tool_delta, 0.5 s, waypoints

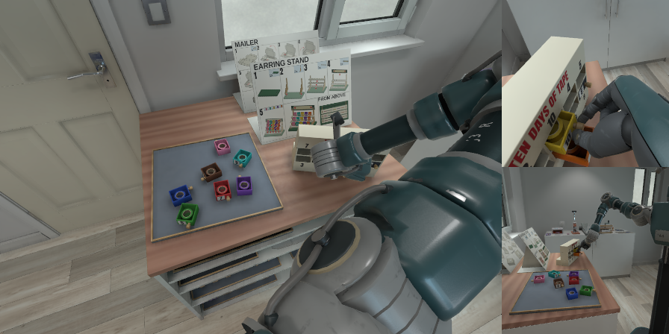R 295 499 471, 8 77 64, 99 0 -12, 1, tips 16 35 125, 17 58 126, 7 45 63, -10 43 56, -22 42 51. Base. Head -50 48. Camera 1421, 0 74 67, 100 0 0

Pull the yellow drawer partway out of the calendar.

R499500499500500500512t499491500i499509500m500497504r500499503l500498503 B500500500
